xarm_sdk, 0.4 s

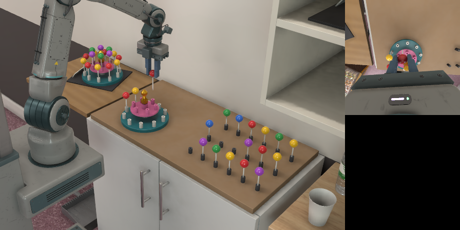R 506 -14 189, 0 2 -100, 18 -98 -2, 26. Base. Camera -565 -1136 976, 61 58 -53, 69 -72 1
arm.set_servo_cartesian([506.0, -14.2, 189.3, -179.0, -0.5, 10.1])
arm.set_gripper_position(200)
base.move(0.0, 0.0, 0.0)

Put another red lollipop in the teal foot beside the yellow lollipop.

arm.set_servo_cartesian([505.8, 11.3, 154.4, -178.6, -0.7, 11.1])
arm.set_gripper_position(162)
